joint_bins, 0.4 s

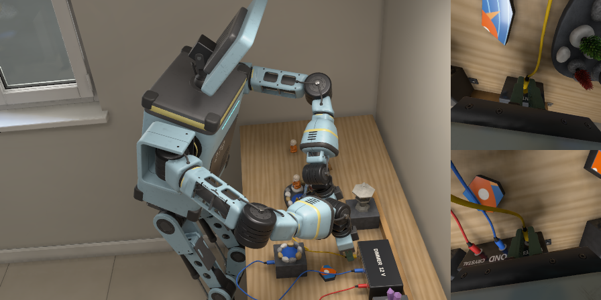R joints 96 29 -106 85 72 -57 43, 554 -148 35, 23 9 -97, -33 94 1, 11. L joints 106 5 -123 91 65 -66 117, 490 25 40, 37 13 -92, -33 94 0, 11. Torso joints 479. Base. Camera 701 -1364 1398, -32 73 -60, 94 33 -10

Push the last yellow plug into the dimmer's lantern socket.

126 121 130 115 133 128 120 0 126 129 129 119 130 131 119 1 128 128 128 128
